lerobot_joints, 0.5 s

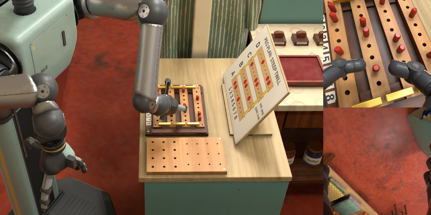R joints 158 59 -144 119 -85 30 45, 421 -383 282, 0 0 -100, 0 100 0, 126, tips 0 -75 145, 23 74 147, 0 74 147, -23 74 147. L joints 108 -7 -146 98 -80 22 6, 450 251 66, -11 74 -66, 99 16 1, 26, tips 0 23 129, 23 -102 129, 0 -21 131, -23 -103 129. Torso joints 774. Base. Camera 1007 -999 1300, -32 67 -67, 90 44 1
{"right_j1.pos": 158.2, "right_j2.pos": 59.3, "right_j3.pos": -144.0, "right_j4.pos": 118.8, "right_j5.pos": -84.8, "right_j6.pos": 30.0, "right_j7.pos": 45.4, "right_grip.pos": 100, "right_thumb_x.pos": 0.0, "right_thumb_y.pos": -75.4, "right_thumb_z.pos": 145.1, "right_index_x.pos": 23.0, "right_index_y.pos": 73.7, "right_index_z.pos": 146.7, "right_middle_x.pos": 0.0, "right_middle_y.pos": 73.7, "right_middle_z.pos": 146.7, "right_ring_x.pos": -23.0, "right_ring_y.pos": 73.7, "right_ring_z.pos": 146.7, "left_j1.pos": 107.9, "left_j2.pos": -6.6, "left_j3.pos": -146.1, "left_j4.pos": 98.1, "left_j5.pos": -80.2, "left_j6.pos": 21.8, "left_j7.pos": 5.6, "left_grip.pos": 21, "left_thumb_x.pos": 0.0, "left_thumb_y.pos": 22.8, "left_thumb_z.pos": 129.0, "left_index_x.pos": 23.0, "left_index_y.pos": -102.3, "left_index_z.pos": 129.1, "left_middle_x.pos": 0.0, "left_middle_y.pos": -21.2, "left_middle_z.pos": 130.7, "left_ring_x.pos": -23.0, "left_ring_y.pos": -102.6, "left_ring_z.pos": 129.2, "t1.pos": 773.7, "forward.pos": 0.0, "left.pos": 0.0, "turn_left.pos": 0.0}

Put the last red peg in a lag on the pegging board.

{"right_j1.pos": 158.2, "right_j2.pos": 59.3, "right_j3.pos": -144.0, "right_j4.pos": 118.8, "right_j5.pos": -84.7, "right_j6.pos": 30.0, "right_j7.pos": 45.4, "right_grip.pos": 100, "right_thumb_x.pos": 0.0, "right_thumb_y.pos": -75.3, "right_thumb_z.pos": 145.1, "right_index_x.pos": 23.0, "right_index_y.pos": 73.6, "right_index_z.pos": 146.8, "right_middle_x.pos": 0.0, "right_middle_y.pos": 73.6, "right_middle_z.pos": 146.8, "right_ring_x.pos": -23.0, "right_ring_y.pos": 73.6, "right_ring_z.pos": 146.8, "left_j1.pos": 108.5, "left_j2.pos": -6.5, "left_j3.pos": -145.9, "left_j4.pos": 98.4, "left_j5.pos": -80.4, "left_j6.pos": 22.3, "left_j7.pos": 5.4, "left_grip.pos": 20, "left_thumb_x.pos": 0.0, "left_thumb_y.pos": 22.6, "left_thumb_z.pos": 129.1, "left_index_x.pos": 23.0, "left_index_y.pos": -102.4, "left_index_z.pos": 129.1, "left_middle_x.pos": 0.0, "left_middle_y.pos": -21.3, "left_middle_z.pos": 130.7, "left_ring_x.pos": -23.0, "left_ring_y.pos": -102.0, "left_ring_z.pos": 129.8, "t1.pos": 773.7, "forward.pos": 0.0, "left.pos": 0.0, "turn_left.pos": 0.0}
